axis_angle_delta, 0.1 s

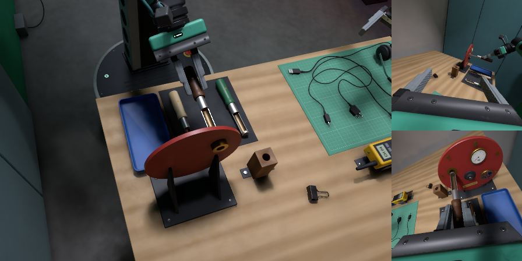R 551 -129 970, 76 9 -64, -10 -96 -26, 23. L 634 291 1024, 31 -94 -12, -95 -32 2, 110. Camera 889 -350 1508, -40 29 -87, 42 90 11

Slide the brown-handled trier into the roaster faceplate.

right position: 0.5 -0.1 0.0; rotation: 0.34 -0.87 0.35 0.1; gripper: 0.0
left position: 0.0 0.0 0.0; rotation: 0.70 -0.71 -0.05 0.1
